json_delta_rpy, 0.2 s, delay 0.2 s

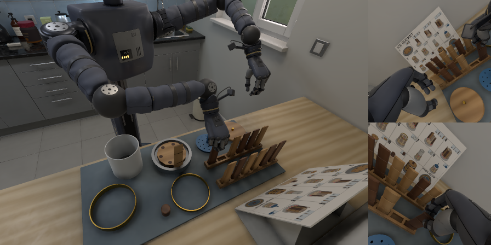R 606 29 1024, 0 -1 -100, 94 -35 0, 4, tips 15 36 124, 24 56 126, 6 54 126, -10 40 65, -21 39 59. L 569 293 1143, 0 0 -100, -94 35 0, 17, tips 15 -31 124, 24 -63 126, 6 -63 126, -10 -40 66, -22 -39 60. Base. Camera 802 -388 1530, -50 55 -67, 72 70 5

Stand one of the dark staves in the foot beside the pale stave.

{"right": {"position": {"x": 0.5, "y": -0.7, "z": 17.2}, "rotation": {"roll": 0.0, "pitch": 0.0, "yaw": 1.3}, "grip": 0.00, "middle": {"middle_x": 0.3, "middle_y": -1.0, "middle_z": -0.4}, "ring": {"ring_x": 0.0, "ring_y": 0.0, "ring_z": -1.3}, "little": {"little_x": 0.3, "little_y": 0.0, "little_z": -1.1}}}
